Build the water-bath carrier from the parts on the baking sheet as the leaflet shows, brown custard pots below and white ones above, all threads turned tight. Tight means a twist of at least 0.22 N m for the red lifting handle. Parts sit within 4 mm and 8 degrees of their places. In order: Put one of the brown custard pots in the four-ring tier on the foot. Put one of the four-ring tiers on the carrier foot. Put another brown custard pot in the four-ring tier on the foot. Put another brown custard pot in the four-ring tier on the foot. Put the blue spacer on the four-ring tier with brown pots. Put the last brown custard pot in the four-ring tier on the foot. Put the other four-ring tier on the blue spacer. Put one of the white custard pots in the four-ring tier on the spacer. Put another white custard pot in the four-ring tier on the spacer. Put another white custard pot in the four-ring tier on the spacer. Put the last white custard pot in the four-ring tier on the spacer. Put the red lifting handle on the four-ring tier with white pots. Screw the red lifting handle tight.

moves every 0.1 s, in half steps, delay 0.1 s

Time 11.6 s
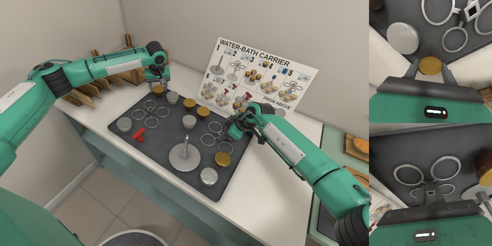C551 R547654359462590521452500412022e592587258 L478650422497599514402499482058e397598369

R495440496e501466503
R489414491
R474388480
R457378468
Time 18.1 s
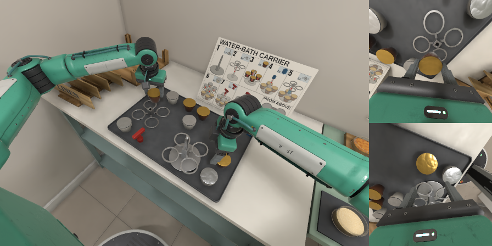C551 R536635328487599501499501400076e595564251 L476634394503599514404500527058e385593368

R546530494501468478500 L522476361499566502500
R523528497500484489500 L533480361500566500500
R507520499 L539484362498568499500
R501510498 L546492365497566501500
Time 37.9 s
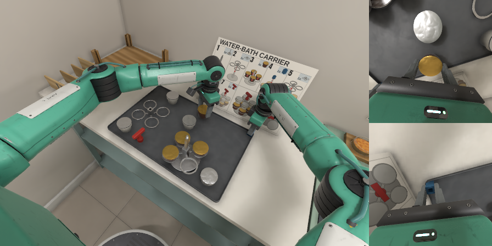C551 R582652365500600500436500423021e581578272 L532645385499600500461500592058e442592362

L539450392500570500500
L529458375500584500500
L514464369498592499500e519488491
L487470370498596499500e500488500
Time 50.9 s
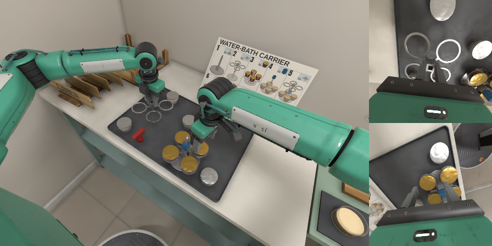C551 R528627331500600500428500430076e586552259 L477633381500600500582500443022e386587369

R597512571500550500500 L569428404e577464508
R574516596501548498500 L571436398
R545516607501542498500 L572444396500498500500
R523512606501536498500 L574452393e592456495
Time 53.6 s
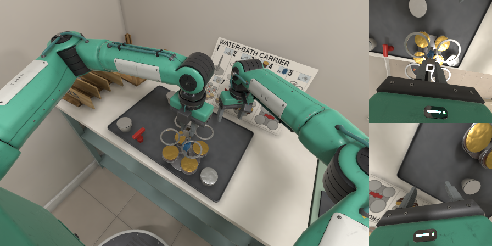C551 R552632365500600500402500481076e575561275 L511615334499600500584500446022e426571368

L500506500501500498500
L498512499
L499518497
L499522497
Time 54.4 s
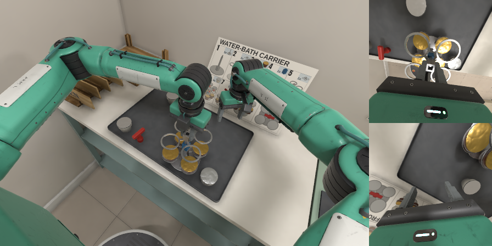C551 R552632365500600500402500481076e575561275 L511622334500600500584500446022e425575368

L500526500
L500516500
L500508500
L500502500
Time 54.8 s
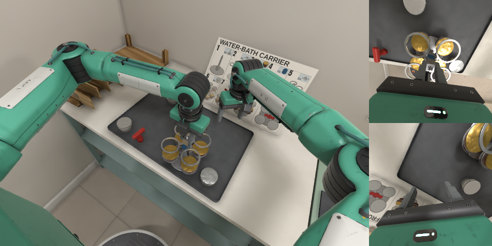C551 R552632365500600500402500481076e575561275 L511628334500600500584500446022e425579368

hold
hold
L498498499
hold
hold
L501498498
L499498497
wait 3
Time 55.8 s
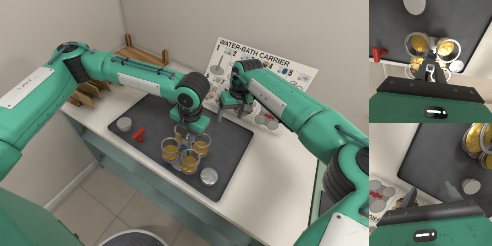C551 R552632365500600500402500481076e575561275 L511628334500600500584500446022e425579368

L499498497500500500514
L500500500
L500502500
hold
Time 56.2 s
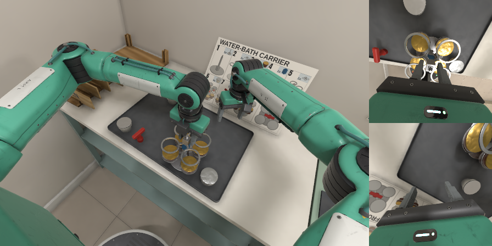C551 R552632365500600500402500481076e575561275 L511628334500600500584500446036e425579368

hold
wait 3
L499486497
L496470498
L485448504500496500500
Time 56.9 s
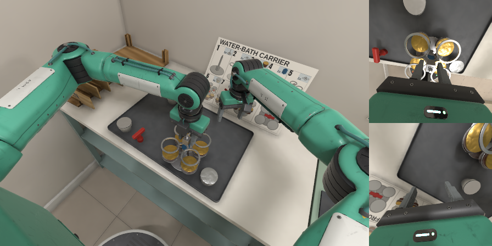C551 R552632365500600500402500481076e575561275 L511627334500600500584500446036e425579368

R495496498 L468434514500490500540
R479496502 L432444531500478500500
R458496506 L398468547500466500500e392488511
R431498513 L378494558500460500500e368498507
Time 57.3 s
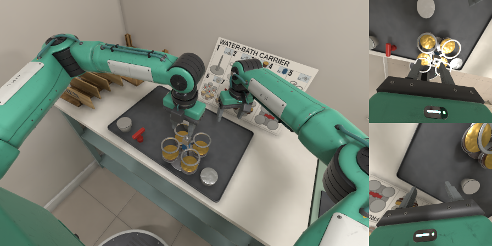C551 R551632365500600500402500481076e574561275 L504616338500600500588500453059e417574369

R409498517 L378516560499460502500
R395504519 L381534557499460502500
R393510519 L386542555501462503500
R401516517 L389550554502462501500
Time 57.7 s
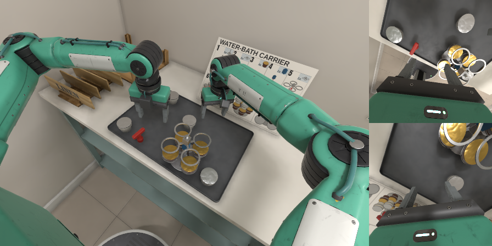C551 R534632369500600500402500481076e566561282 L479618350500600499598500481076e389576370

R417520514 L392556551500464500500e386526465
R444526508 L403562547499468502500e398522464
R468530503 L417564540501472503500
R487526501 L442558527502480501500
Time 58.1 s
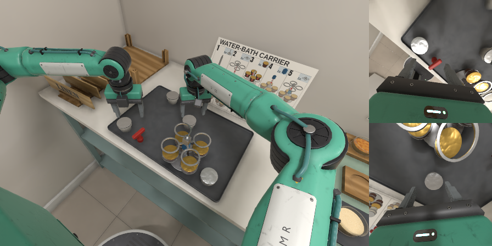C551 R516637372500600500402500481076e556564289 L456631362500600499600500507076e363581363

R496518498 L467548516502488501500
R502506496 L487532505
L496520500500498500500
R502498496
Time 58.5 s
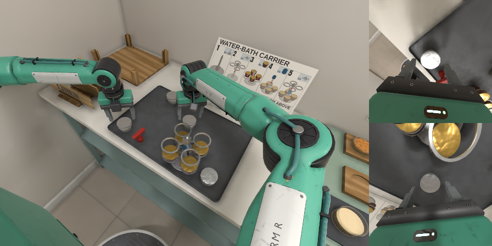C551 R514641373500600500402500481076e555566290 L447641366499600500598501517076e355585358

L502500496
hold
hold
hold
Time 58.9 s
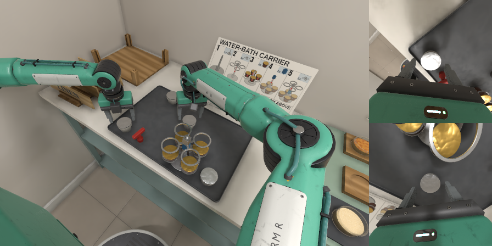C551 R514641373500600500402500481076e555566290 L447643366499600500598501518076e355586358

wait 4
R502498496
L503496497
hold
L501498498
hold
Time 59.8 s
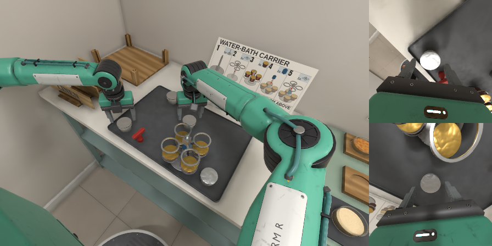C551 R514641372500600500402500481076e555566290 L447642366499600500598501518076e355586358

R502498496
R502506496 L502506496
R502516496 L504514495
R499526497 L503524497
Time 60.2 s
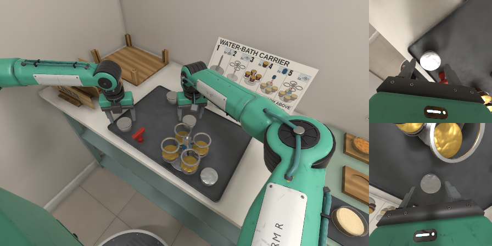C551 R514643372500600500402500481076e555566290 L447644366500600500598501518076e355586358

R501528498 L501528498
R501524498 L499522497
R500516496 L502514496
R500506496 L502506496
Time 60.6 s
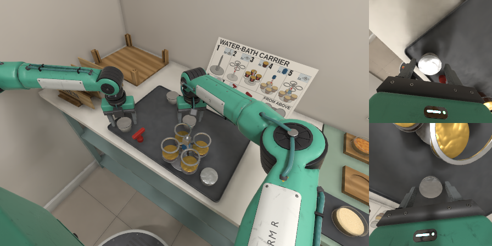C551 R514648373500600500402500481076e555570291 L448649366500600500598501518076e355588358

L502502496
R501498498 L499500497
R501500498500500500478 L499498497500500500478
hold
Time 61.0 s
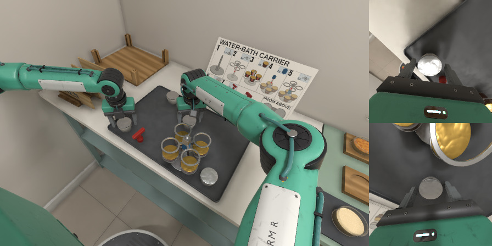C551 R514649372500600500402500481075e555570291 L448650366499600500598501518076e355588359

R500498496
hold
hold
R501498498500500500495
hold
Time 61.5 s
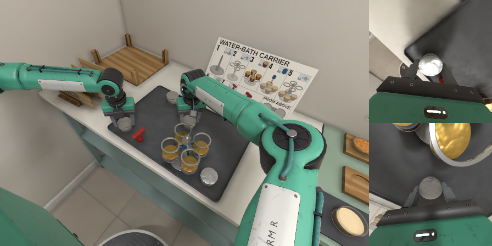C551 R514649372500600500402500481058e555570291 L448650366500600500598501518058e355588358

hold
R500498496
R500496496
R502484496
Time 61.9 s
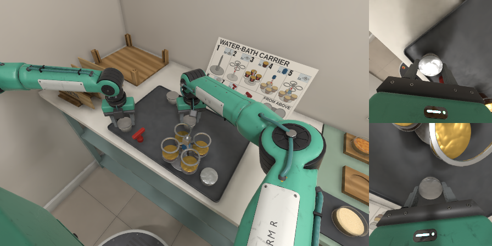C551 R514649372500600500402500481058e555570291 L448650366500600500598501518058e355588358

R502468496
R505446489
R509426480
R520408461e532442466
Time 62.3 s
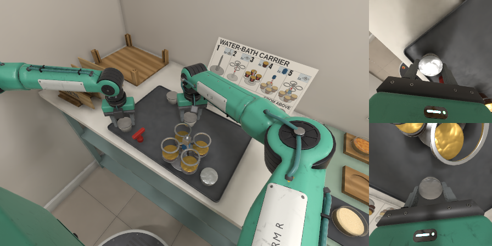C551 R515641371500600500402500481058e556567290 L448650366500600499598500518058e355588358

R529398439500498500500e547432453
R534402419e558432438
R529410405
R517422396
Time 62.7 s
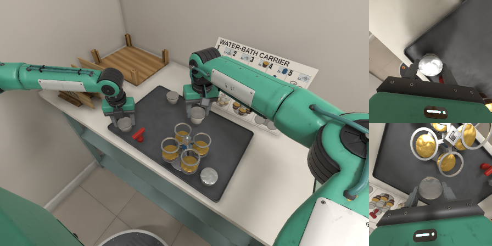C551 R520624361500600501402500480058e566553280 L448650366500600500598501518058e355588358

R505430389
R489448381497498501500
R474468381
R462500393e523480458 L501498498
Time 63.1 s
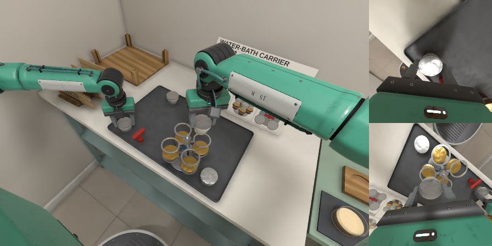C551 R520609335500600500402500479058e577542264 L448650366500600500598501518058e355589358

R460528412e512490477
R470546443
R486546472
R495536491
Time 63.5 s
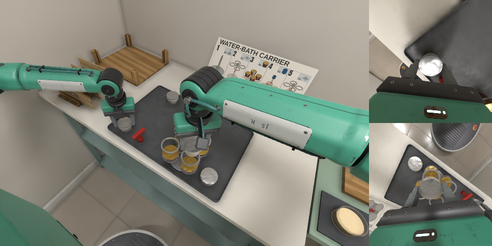C551 R513615320500600500402500479058e580539257 L448650366500600500598501518058e355589358

R498522495
R500508496
hold
R501498498
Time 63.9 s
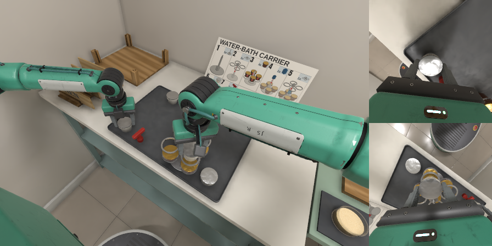C551 R513619319500600499402500479058e581542259 L448650366500600500598500518058e355589358

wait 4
R502508496
R502520496
R502530496
R502532496
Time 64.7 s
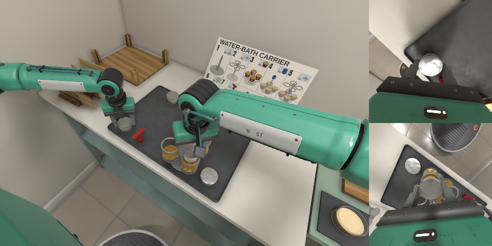C551 R513622319500600499402500479058e581543259 L448650366500600500598501518058e355589358

R502528496
R500520496
R499514497
R501508498
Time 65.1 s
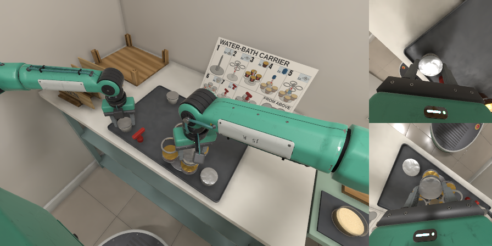C551 R513628319500600499402500479058e581546261 L448650366500600500598501518058e355589358

R501504498
R500502496
hold
hold
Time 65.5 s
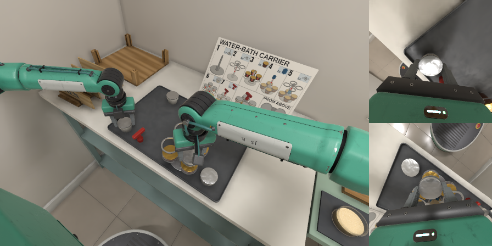C551 R513629319500600500402500479058e582547261 L448650366500600500598501518058e355589358

R501498498500500500500
hold
hold
hold
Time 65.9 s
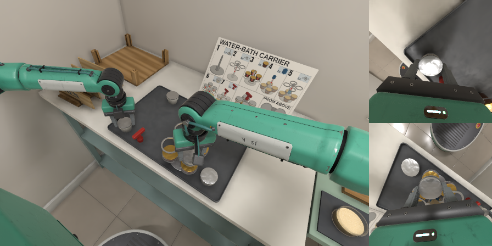C551 R513629319500600500402500479058e582547261 L448650366500600500598501518058e355589358

hold
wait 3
R501498498500500500513
R502500496
R500502496
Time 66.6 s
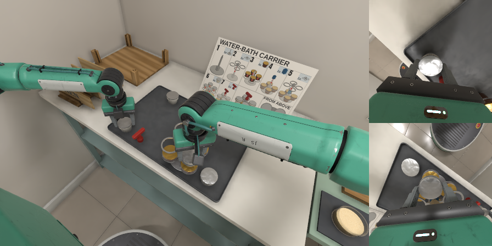C551 R513629319500600500402500479071e582547261 L448650366500600500598501518058e355589358

R500502496
hold
hold
R502486496 L499486497
R502474495500496500500 L502470496
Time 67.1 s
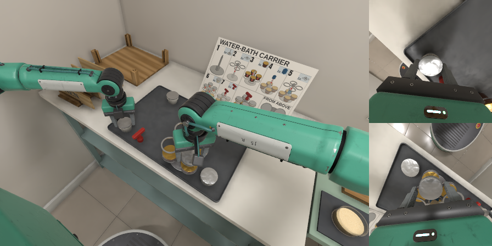C551 R513630319500600500402500479071e582547261 L448650366500600500598501518058e355589358

R510468483500476500500 L512450492
R521476468500452500500 L529434489
R536494453500428500500 L555424480
R543512442499410502505 L580422472
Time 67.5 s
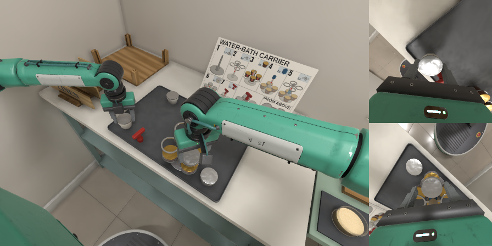C551 R515624316500600500407500463071e584546257 L450641365500600500598500518058e358586360

R545524439499406502500e546534446 L595428468e600470540
R539526445500414500500e537528451 L602436466
R528522457500434500500 L603444465500498500500
R517516471500454500500 L606450464
